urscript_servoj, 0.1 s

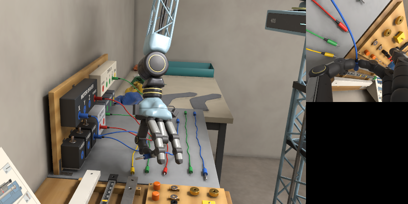R joints 5 74 28 93 -6 10 -105, 716 294 86, 6 43 -90, -40 84 37, 6, tips 0 -16 158, 30 95 176, 0 13 160, -30 94 176. Torso joints 840. Base. Camera 880 1143 529, -18 -94 -30, -98 18 4
servoj([0.0927, 1.2832, 0.4805, 1.6316, -0.1048, 0.1802, -1.8304])
rq_move(245)
set_thumb([0.000, -0.016, 0.158])
set_index([0.030, 0.095, 0.176])
set_middle([0.000, 0.013, 0.160])
set_ring([-0.030, 0.094, 0.176])
set_torso([0.840])
set_base([0.000, 0.000, 0.0000])

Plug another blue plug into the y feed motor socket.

servoj([0.1485, 1.3122, 0.5019, 1.6130, -0.0563, 0.1569, -1.7772])
rq_move(255)
set_thumb([0.000, 0.007, 0.141])
set_index([0.030, 0.096, 0.176])
set_middle([0.000, -0.023, 0.132])
set_base([0.000, 0.000, -0.0004])
